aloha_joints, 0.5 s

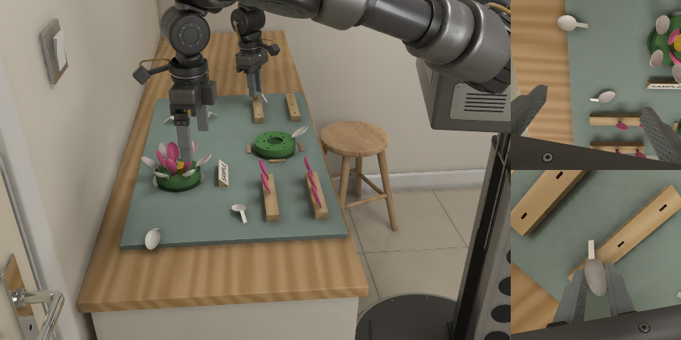R joints 99 34 -116 86 -71 13 159, 557 -312 59, -8 2 -100, 30 95 0, 23. L joints 119 28 -122 91 -72 25 149, 572 273 204, 0 0 -100, 0 -100 0, 110. Torso joints 745. Base. Camera 299 1152 679, 15 -84 -51, -99 -16 -3
[2.077, 0.496, -2.130, 1.585, -1.264, 0.437, 2.603, 1.00, 1.732, 0.598, -2.031, 1.505, -1.242, 0.228, 2.773, 0.21, 0.745, 0.000, 0.000, 0.000]

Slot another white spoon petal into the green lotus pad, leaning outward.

[2.077, 0.494, -2.129, 1.585, -1.264, 0.437, 2.604, 1.00, 1.812, 0.481, -1.974, 1.897, -1.185, -0.037, 2.677, 0.18, 0.745, 0.000, 0.000, 0.000]
